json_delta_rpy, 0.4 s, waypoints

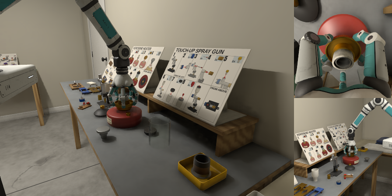R 535 233 108, 0 0 -100, 48 -88 0, 91, tips 0 -53 146, 51 -17 146, 31 44 146, -31 43 146, -50 -16 146. Camera 454 -646 402, 22 93 -30, 97 -23 -1

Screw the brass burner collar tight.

{"arm": {"position": {"x": -0.3, "y": -0.4, "z": -1.2}, "rotation": {"roll": -0.1, "pitch": 0.0, "yaw": -48.6}, "grip": 0.48, "thumb": {"thumb_x": 0.0, "thumb_y": 18.2, "thumb_z": -4.0}, "index": {"index_x": -27.1, "index_y": 10.2, "index_z": -7.1}, "middle": {"middle_x": -17.1, "middle_y": -24.8, "middle_z": -7.0}, "ring": {"ring_x": 18.0, "ring_y": -24.0, "ring_z": -8.0}, "little": {"little_x": 27.0, "little_y": 8.3, "little_z": -7.0}}}
